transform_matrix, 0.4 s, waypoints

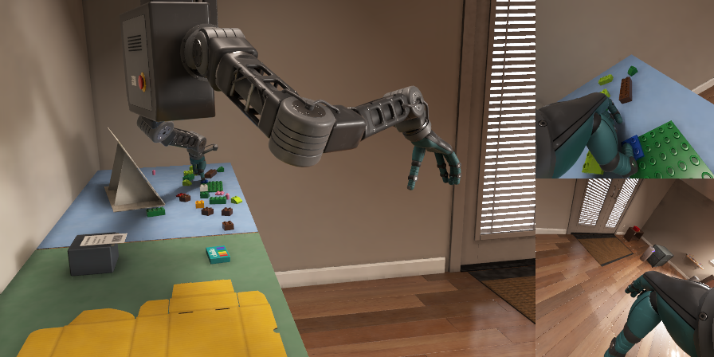R 506 -407 1020, 0 0 -100, 100 0 0, 96, tips 15 -12 123, 21 106 124, 4 106 125, -13 107 122. L 344 815 796, 7 -1 -100, -28 -96 -1, 25, tips 16 -19 106, 17 -75 107, 6 -44 74, -10 -40 66. Base. Camera -384 -1328 1334, 43 87 -23, 89 -45 -3
right matrix: -0.001 1.000 0.000 0.506 1.000 0.001 0.000 -0.407 0.000 0.000 -1.000 1.020; gripper: 0.096; thumb: 0.015 -0.012 0.123; index: 0.021 0.106 0.124; middle: 0.004 0.106 0.125; ring: -0.013 0.107 0.122
left matrix: 0.959 -0.276 0.069 0.344 -0.276 -0.961 -0.007 0.815 0.068 -0.013 -0.998 0.796; gripper: 0.025; thumb: 0.016 -0.019 0.106; index: 0.017 -0.075 0.107; middle: 0.006 -0.044 0.074; ring: -0.010 -0.040 0.066
base: 0.000 0.000 0.000

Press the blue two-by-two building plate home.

right matrix: 0.000 1.000 0.000 0.506 1.000 0.000 -0.001 -0.407 -0.001 0.000 -1.000 1.020
left matrix: 0.959 -0.276 0.069 0.341 -0.276 -0.961 -0.004 0.811 0.068 -0.015 -0.998 0.784; middle: 0.006 -0.043 0.074
